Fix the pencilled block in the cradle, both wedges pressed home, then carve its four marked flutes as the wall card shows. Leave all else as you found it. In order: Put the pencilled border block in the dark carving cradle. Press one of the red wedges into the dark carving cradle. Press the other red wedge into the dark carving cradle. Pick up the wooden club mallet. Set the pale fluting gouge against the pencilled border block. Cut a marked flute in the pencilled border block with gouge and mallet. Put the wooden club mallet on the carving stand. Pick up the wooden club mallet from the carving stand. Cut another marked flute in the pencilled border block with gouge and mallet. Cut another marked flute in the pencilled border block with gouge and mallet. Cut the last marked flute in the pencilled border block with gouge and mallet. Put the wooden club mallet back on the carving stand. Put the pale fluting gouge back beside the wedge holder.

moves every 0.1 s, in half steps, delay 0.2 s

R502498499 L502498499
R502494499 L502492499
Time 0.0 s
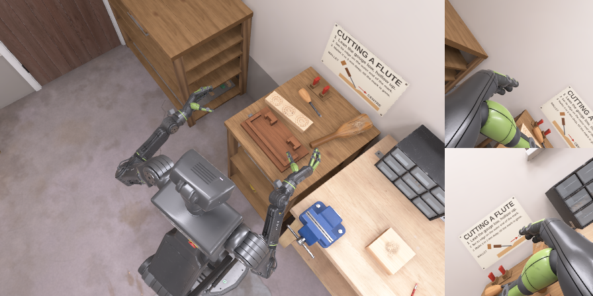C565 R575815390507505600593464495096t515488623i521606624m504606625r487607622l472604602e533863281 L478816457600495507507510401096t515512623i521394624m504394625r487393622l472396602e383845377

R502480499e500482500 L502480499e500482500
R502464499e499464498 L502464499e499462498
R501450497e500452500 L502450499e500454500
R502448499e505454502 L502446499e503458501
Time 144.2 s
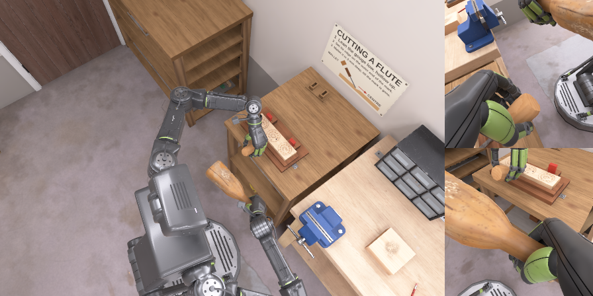C565 R512830338449584517554516583000t515547620i522550626m505536618r489544618l473546608e554792238 L520830399469594489446492584033t516478624i521429625m504431625r488435622l472433609e450779433

L496500502
L499502498
hold
hold
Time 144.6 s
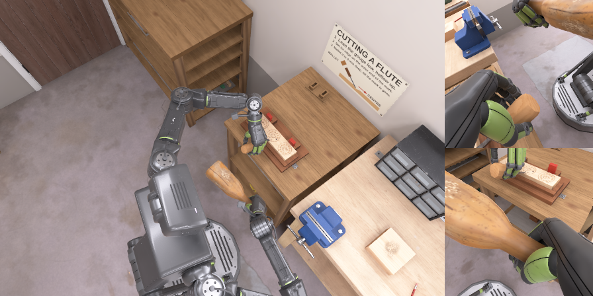C565 R512830338449584517554516583000t515547620i522550626m505536618r489544618l473546608e554792238 L519830401470594487452497588033t515478624i521430625m504431625r487434622l472433609e451780432

hold
L498492496
L499488498
L499490498
hold
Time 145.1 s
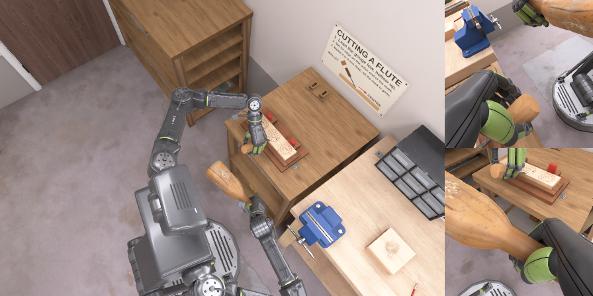C565 R512830338449584517554516583000t515547620i521550626m505536618r489544618l473546608e554792238 L519830401470594487452496588033t515478624i521430625m504431625r487434622l472433609e451780432

hold
L494496501
L490498503
L492500502
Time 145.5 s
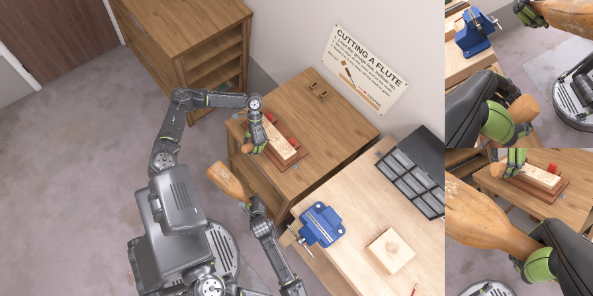C565 R512830338449584517554516583000t515547620i521550625m505536618r489544618l473546608e554792238 L519829402470594487452497588033t515478624i521430625m504431625r487434622l472433609e451780432

L496502500
L499502498
hold
hold
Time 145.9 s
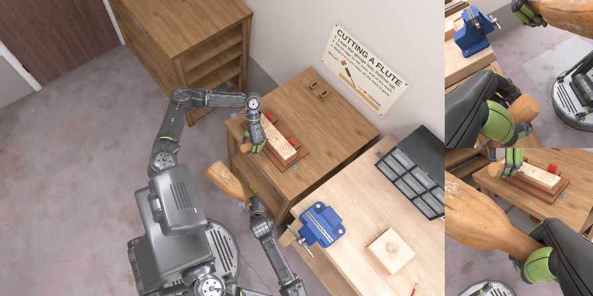C565 R512829338449584517554516583000t515547620i521550625m505536618r489544618l473546608e554792238 L518830403470594487452497588033t515478624i521430625m504431625r487434622l472433609e450780433

L498496496
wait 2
R473490510503508505500
R461490525498520505500
R516514551492538502500
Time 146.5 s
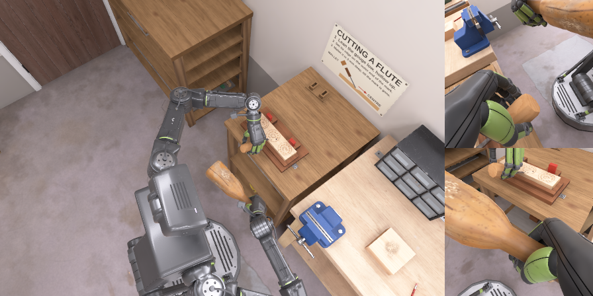C565 R511829338449584517555516582000t515547620i521550625m505536618r489544618l473546608e554792238 L518830402470594487452497588033t515478624i521430625m504431625r487434622l472433609e450780433

R588544571487556498500
R627558579486566496500e491518573
R609548566489554497500
R509496500504504500500
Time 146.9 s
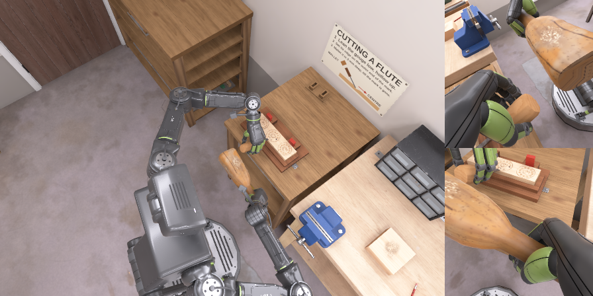C565 R519836351456586525577522560000t515547620i521550625m505536618r489544618l473546608e553798251 L518830403470595487452497588033t515478624i521430625m504431625r487434622l472433609e450780433

R409444429516458505500i496472483 Lt507457482i500523492m501510497r501509497
R375428408520446507500t508536476i496471482e504480432
R394440430517454507500t507535477i495468480e503478455
R446468463510474506500
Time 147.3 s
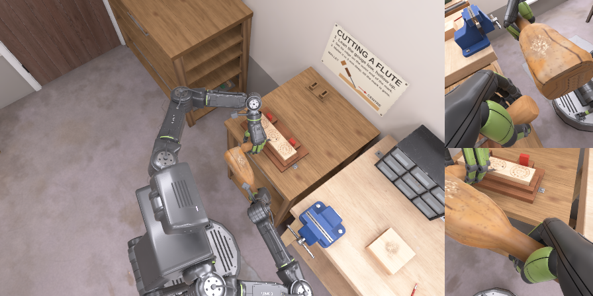C565 R515833348454585523572521566000t514548620i522549625m505536618r489544618l473547608e553798251 L519830402470594487452497588033t512479624i520431625m504431625r488433622l472433609e450780433

Lt507457482r500508497
hold
hold
hold
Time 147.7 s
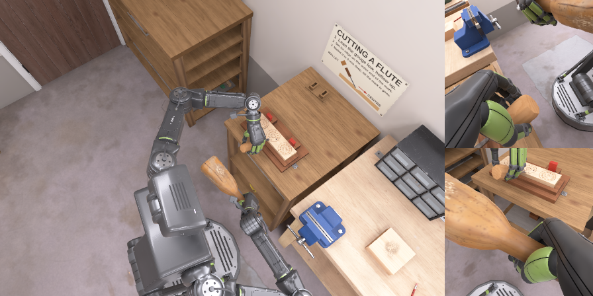C565 R505828341449584520560518578000t514548620i522548625m505536618r489544618l473547608e554795245 L518830403470594487452497587033t514479624i520430625m504431625r487434621l472433609e450780433

Lr501506498
R497494495
L497496495
hold
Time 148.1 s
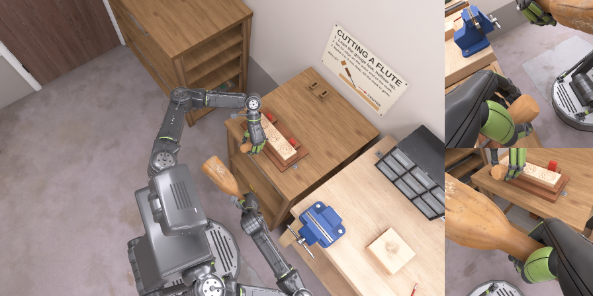C565 R505828341449583520560519578000t514548620i522548625m505536618r489544618l473547608e554795245 L518830402470594487452497588033t514478624i520430625m504431625r487434621l472433609e450780433

L497498495
hold
L498496496
hold
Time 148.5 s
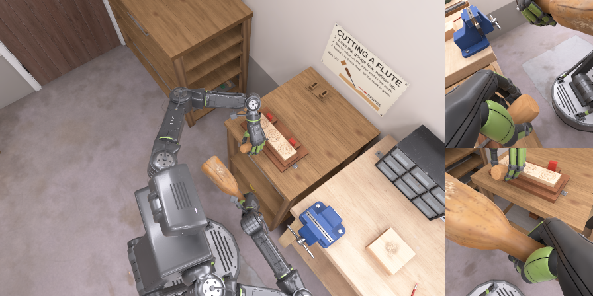C565 R505828341448583520560519578000t514548620i522548625m505536618r489544618l473547608e554795245 L518830402470594487452497588033t514478624i520430625m504431625r487434621l472433609e449780433

hold
R556524529496524497500
R613552562489548492500
R636564579485562492500i495470481e493516572
R606550570488554495500i495469481
R504496500504504500500
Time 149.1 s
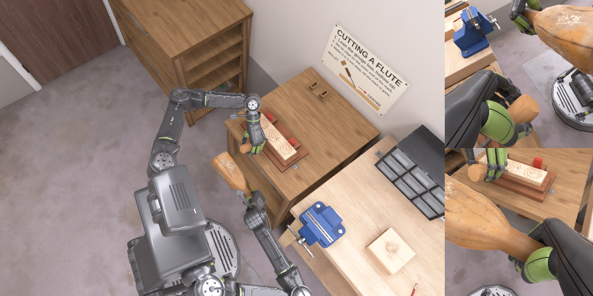C565 R517834347455586523572520566000t514548620i522549625m505536618r489544618l473546608e553797250 L518830402470595487452496588033t515478624i520430625m504431625r487434621l472433609e449780433

R410444426517460507500t509536476i496473483 Lt509456482r501506498
R378430404518446508500i495471482m500499500e504478427
R397442426517452507500t508534477i495468480e503478451
R447468460512474505500e499486473
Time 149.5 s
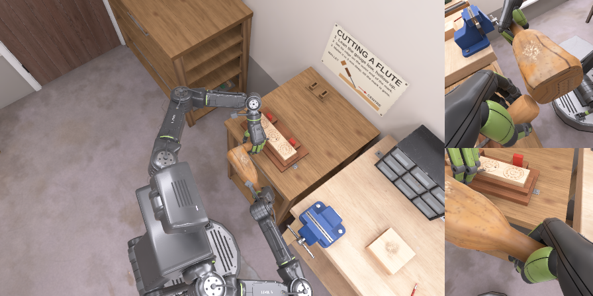C565 R520836350457587524575520563000t514548619i522549625m505536617r489544618l473547609e553798250 L518830402470594487452497588033t514478624i520430625m504431625r487434621l472433609e449780433

R483486489e497496490
Re499498498
R502496499502500504500
hold
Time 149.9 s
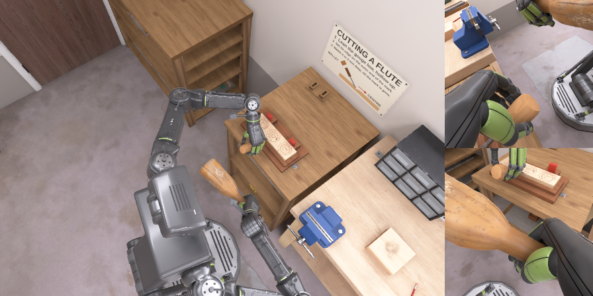C565 R506829339450585519558516580000t514548619i522548625m505536617r489544618l473547608e554795243 L518830402470594487452496588033t516478624i520429625m504431625r488434621l472433609e449781433

R500494496502502504500
R522494499496514505500 L500490496
R545496508488524504500 L503488496
R549504519490528503500
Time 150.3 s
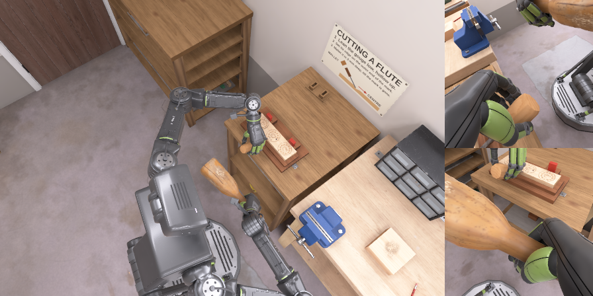C565 R506829340450585519559517579000t514548619i522548625m505536617r489544618l473547608e554795244 L518830402470594487452497588033t516478624i520429625m504431625r488434621l472433609e449781433

R537510526494528501500 L504498498
R526512522497524499500 L501502497
R517506516499518498500 L498504496
R508500507500510500500 L497502495t504458482i500525492m500511496r500504499
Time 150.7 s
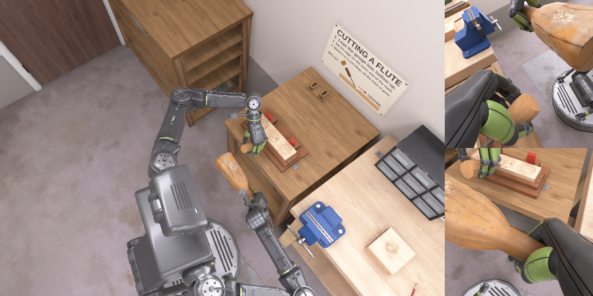C565 R516831344453586520572524565000t514548619i522548625m505536617r489544618l473547608e555794249 L519829402470594487452497588033t516478624i520429625m504431625r488434621l472433609e450780433

R503496501
hold
hold
hold
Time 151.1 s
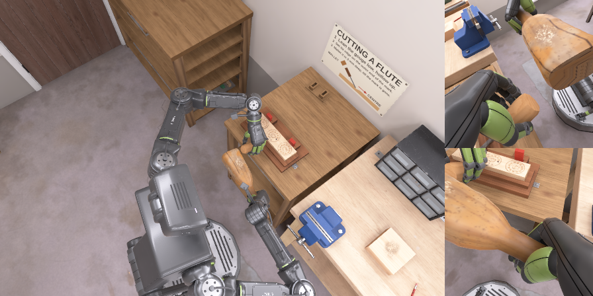C565 R518833346456587521578525557000t514548619i522548625m505536617r489544618l473547608e555795252 L519830402470594487452497588033t516478624i520429625m504431625r487434621l472433609e450781433

R499494498506500499500
R483482484508486502500 L500494496
R451460460512462505500 L502490495
R443454453514456506500 L501492493
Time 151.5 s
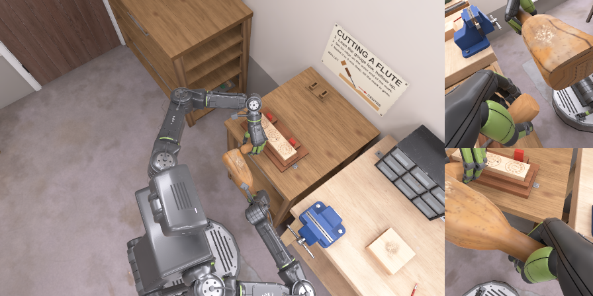C565 R519833346457587522578524558000t514548619i522548625m505536617r489544618l473547608e555795252 L519830402470594487452497588033t516478624i520429625m504431625r487434621l472433609e450781433

R461470466512470505500 L499498494
R506498503501504502500 L498502496
R555530552489544497500e497506563 Lt503458482
R586550583481572494500e491512602
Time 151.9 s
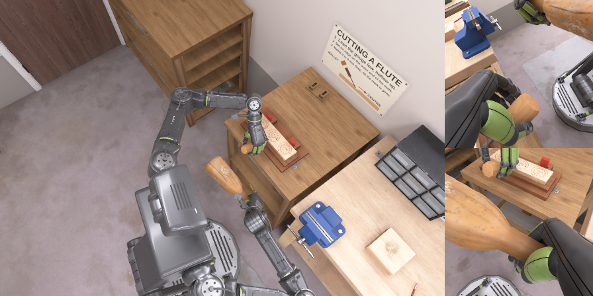C565 R509827339450586515561522576000t514548619i522548625m505536617r489544618l473547608e555792245 L519829401470595487452496588033t516478624i520429625m504431625r487434621l472433609e450781433

R595556592480582493500e483512620
R546524543494542497500e488510561
R470470462514476504500t509536476e503496455
R444450421518454508500i496474483 L491494484
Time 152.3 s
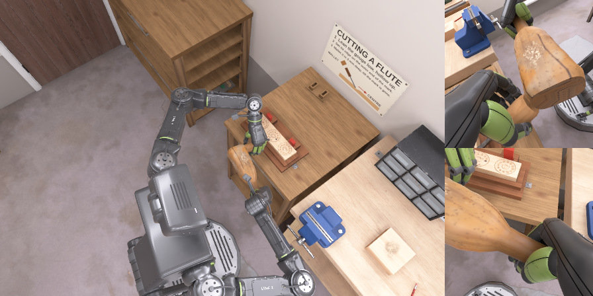C565 R524836354462590521586527542000t514547620i521546624m505535617r489544618l473547609e554794263 L520830402470595487451496587033t513478624i520430625m504431625r487433621l472433609e451780432

R456464444514470506500t509534477i496471481
hold
Lt508457482
hold
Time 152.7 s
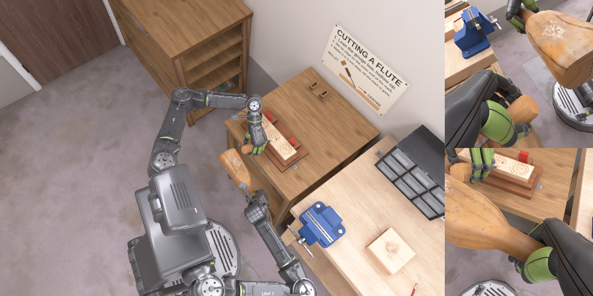C565 R517831345456588519575524561000t514548619i521547624m505535617r489544618l473547608e555793253 L519830400470595488452496588033t513478624i521430625m504431625r487433621l472433609e450780433

hold
hold
R501494493504500503500
L497494495
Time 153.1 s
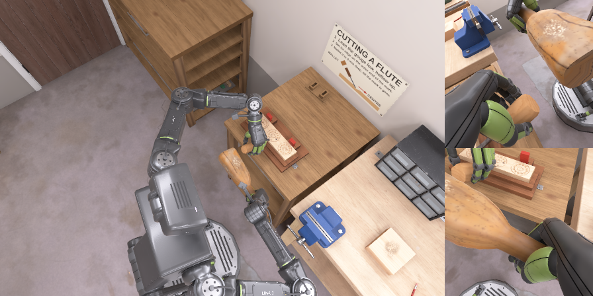C565 R517831347456588519576525561000t514548619i521547624m505535617r489544618l473547608e555793253 L519830402470594487452497588033t515478624i521430625m504431625r487434621l472433609e451780432

hold
hold
hold
R466480475511482503500 L497492499
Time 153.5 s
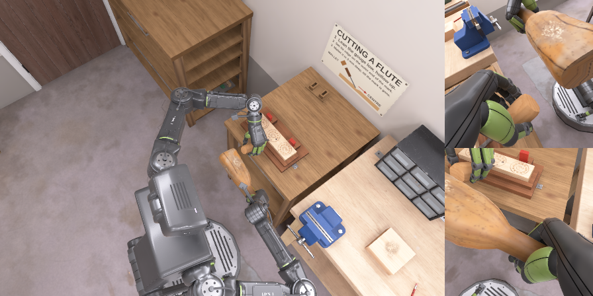C565 R517831346456588519576525560000t514548619i521547624m505535617r489544618l473547608e555793253 L519830401470594487452496588033t515478624i521430625m504431625r487434621l472433609e450780432

R439468454516466505500 L496490500
R445470457514468506500 L495494498
R481486481509488504500 L496500497
R533514528496526500500
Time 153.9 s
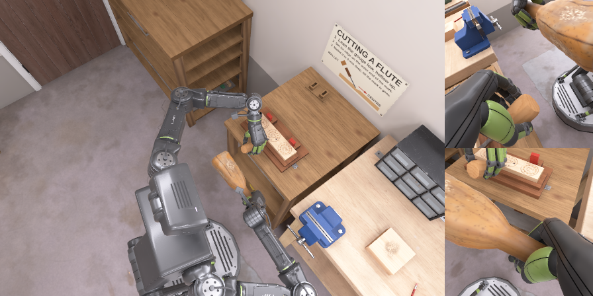C565 R511828342453586517567523570000t514548619i521547624m505535617r489544618l473547608e555793249 L519829402470594487452497588033t515478624i521430625m504431625r487434621l472433609e450780433

R575542567485560497500e494512582
R594554586479578495500t510534477e487512611
R580544573483570493500
R507498505502510499500 L495496496
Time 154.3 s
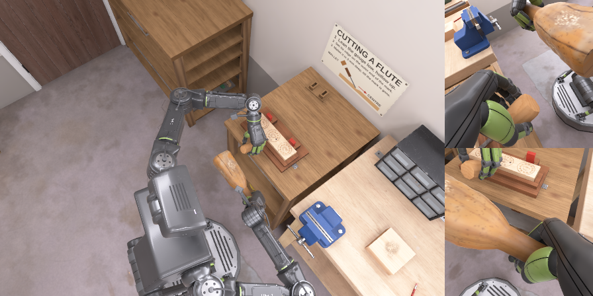C565 R516832346456588520577525558000t514549619i521547624m505535617r489544618l473547608e555794255 L518830401470594487452496587033t515478624i521430625m504431625r487434621l472433609e450780433

R449458434519458506500i496474483
R446456429517460507500t509537475i496475484 Lt508457482i500523492m501512496r501505499
R471476468509484504500t508535476i496472482
Lt503457482i499524492r501504499
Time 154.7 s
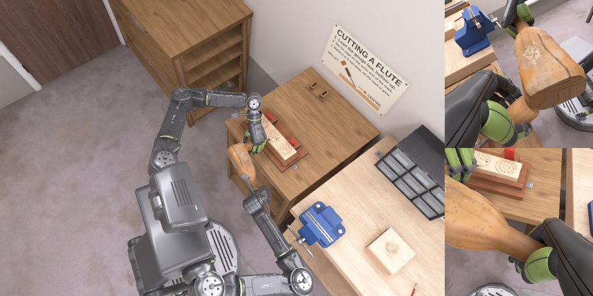C565 R519834350459589521581526552000t514549619i521547624m505535617r489544618l473547609e554795257 L519830402470594487452497588033t514478624i521430625m504431625r487433621l472433609e450780433

hold
hold
hold
L497490495
